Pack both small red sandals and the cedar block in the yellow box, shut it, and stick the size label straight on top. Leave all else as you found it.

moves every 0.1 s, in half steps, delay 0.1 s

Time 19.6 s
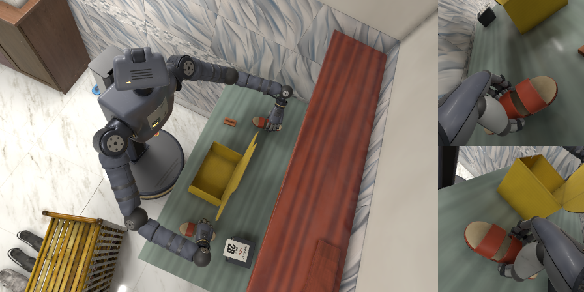C566 R541833269498600501523500597053t516515624i521584626m504582625r488579622l472580609e471793279 L638831418501600499522501597053t516486624i521418626m504420625r488424622l473422609e575794467

hold
hold
hold
R500500500t499520497 B493500500
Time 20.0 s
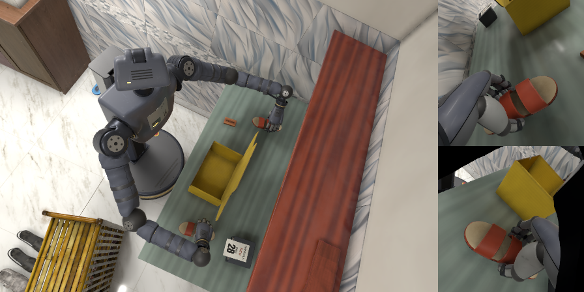C566 R541832270498600501524500597053t516515624i521584626m504582625r488579622l472580609e471793279 L638831417500600499522501597053t516486624i521418626m504420625r488424622l473422609e575794467

B478500500
B463500500
Rt501520496r500497499 B455500501
B456500501
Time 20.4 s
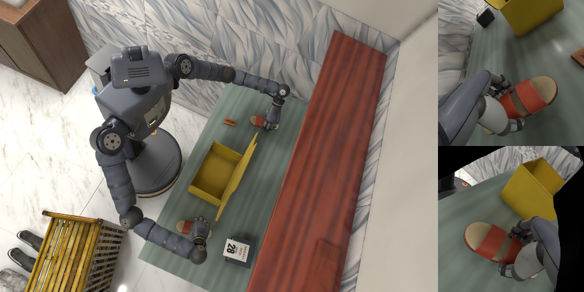C566 R533833275497600501524499597053t515515624i521583626m504582625r488579622l472580609e460793286 L630831423500600499522501597053t516486624i521418626m504420625r488424622l473422609e563794474

B465500500
B482500500
hold
hold
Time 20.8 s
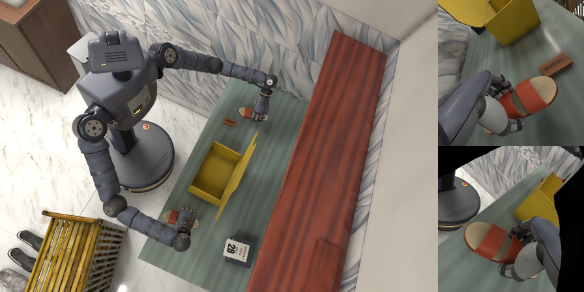C566 R521832283498600501524500597053t515515624i521583626m504582625r488578621l472580609e452793292 L618830431501600499522501597053t516486624i521418626m504420625r488424622l473422609e555794480

hold
hold
hold
hold
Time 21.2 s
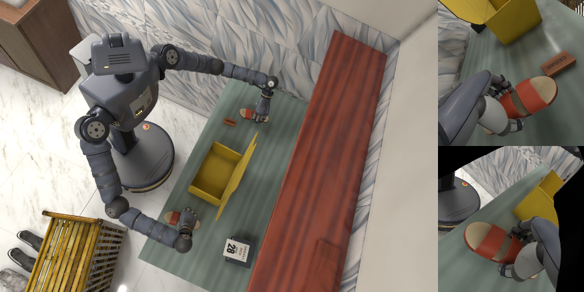C566 R522832283498600501524500597053t515515624i521583626m504582625r488578621l472580609e452793291 L619830430501600499522501597053t516486624i521418626m504420625r488424622l473422609e556794479

hold
R505486507500506500500 L489494490500496500500
R508468518500514500500 L472482477503492501500
R515450535502524499500 L454470459503486501500
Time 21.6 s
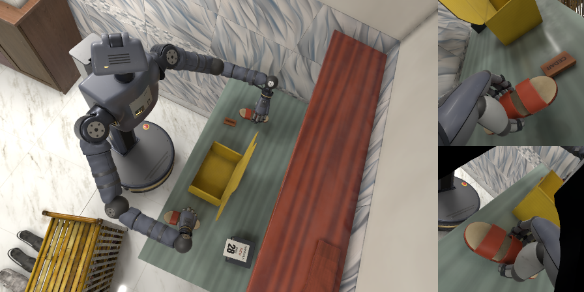C566 R523831283498600501527500596053t515515624i521583626m504582625r488578621l472580609e452793291 L618830429500600499520501598053t516486624i521418626m504420625r488424622l473422609e554795481

R522442545502532499500 L440462443503480503500
R526436550503538501500 L432458434503478503500t499478496i499513498r500503499
R527436551503538501500 L429454429503478503500
R528436553502538499500 L428452427501480502500
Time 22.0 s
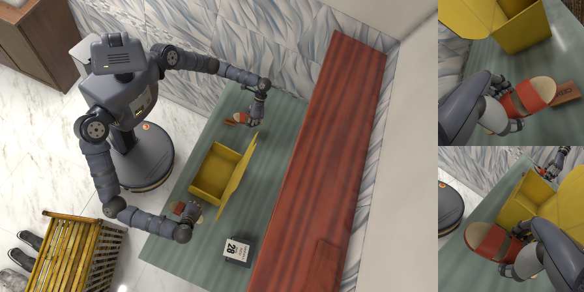C566 R528818293498600503549499587053t515515624i521583626m504582625r488578621l472580609e450794292 L605821416499600502506498600053t515487624i521418625m504420625r487424622l473422609e550799483

R528440553502540499500 L429454424500484500500
R527446551503540501500 L432454421500488500500
R526454550504538500500 L436452419497490499500
R522464540504530498500 L436454419497492497500
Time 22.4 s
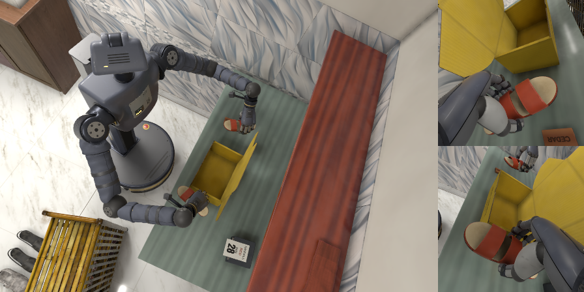C566 R534805305499600504572498569053t515515624i521583626m504582625r488578621l472580609e452795293 L590811400499600503495497600052t515487624i520418625m504420625r487424621l473422609e552801476

R513476529502520499500 L438458418498492496500
R506488515500510500500 L444470413497490499500
R502496504 L453484407498488501500e507512421
L461500401498486501500e501514412
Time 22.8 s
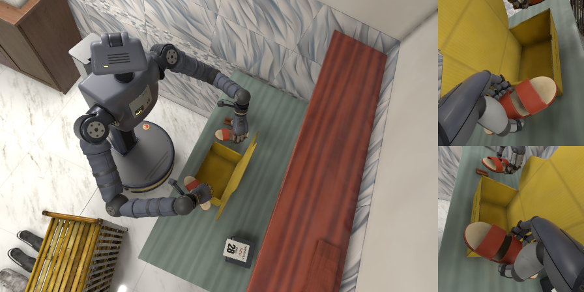C566 R537801310500600505581497559053t515515624i521583626m504582625r488578621l472580609e453795293 L577804381501600501488499599052t515487624i520418625m504420625r487424621l473422609e554802462

L467512396497484499500
L471518399497484499500
L472516407497484499500
L480512430497488499500
